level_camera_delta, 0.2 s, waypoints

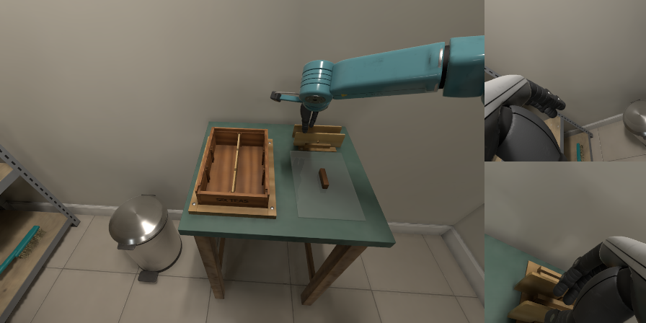R 192 393 534, 4 100 6, 44 -7 89, 17, tips 15 31 124, 21 63 125, 4 63 126. L -448 9 90, 0 100 0, 35 0 -94, 96, tips 15 12 123, 21 -106 124, 4 -106 125. Base. Head -20 46. Camera 480, 0 72 70, 100 0 0

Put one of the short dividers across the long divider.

R530503517500482500501t500500500i500500500m500500500 B500500500 E500500
